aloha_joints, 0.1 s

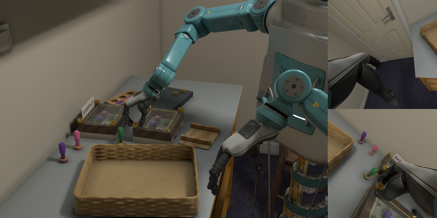R joints 57 72 -87 103 27 -61 100, 437 -463 864, -1 0 -100, 73 -68 0, 25, tips 14 27 124, 24 67 126, 6 68 126. L joints 44 43 -32 123 37 -98 45, 478 233 1056, 0 0 -100, -100 0 0, 96, tips 15 12 123, 21 -106 124, 4 -106 125. Torso joints 376. Base. Camera 917 809 1547, -39 -82 -42, -90 43 -1
[0.775, 0.744, -0.564, 2.151, 0.650, -1.708, 0.786, 1.00, 0.015, 0.012, 0.123, 0.021, -0.106, 0.124, 0.004, -0.106, 0.125, 0.990, 1.263, -1.521, 1.797, 0.478, -1.060, 1.743, 0.26, 0.014, 0.027, 0.124, 0.024, 0.067, 0.126, 0.006, 0.068, 0.126, 0.376, 0.000, 0.000, 0.000]

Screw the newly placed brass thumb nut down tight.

[0.775, 0.744, -0.564, 2.151, 0.650, -1.708, 0.786, 1.00, 0.015, 0.012, 0.123, 0.021, -0.106, 0.124, 0.004, -0.106, 0.125, 0.980, 1.353, -1.544, 1.780, 0.480, -0.722, 1.427, 0.18, 0.015, 0.030, 0.125, 0.024, 0.064, 0.125, 0.006, 0.064, 0.125, 0.376, 0.000, 0.000, 0.000]
